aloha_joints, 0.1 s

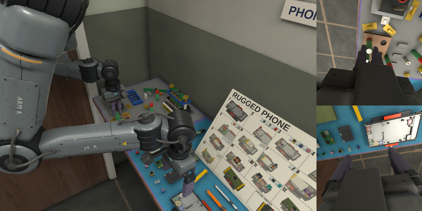R joints -29 -9 17 124 7 -94 -27, 240 -330 926, 0 0 -100, 0 -100 0, 94. L joints -25 16 -31 116 13 -87 111, 228 133 881, 0 0 -100, 100 -1 0, 17. Torso joints 607. Base. Camera -1 -640 1497, 40 69 -60, 86 -51 -2
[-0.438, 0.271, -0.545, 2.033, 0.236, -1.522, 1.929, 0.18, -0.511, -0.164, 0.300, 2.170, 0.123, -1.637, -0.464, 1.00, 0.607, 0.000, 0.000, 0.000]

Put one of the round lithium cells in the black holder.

[-0.437, 0.269, -0.500, 2.115, 0.234, -1.609, 1.890, 0.13, -0.510, -0.164, 0.300, 2.170, 0.123, -1.637, -0.464, 1.00, 0.607, 0.000, 0.000, 0.000]
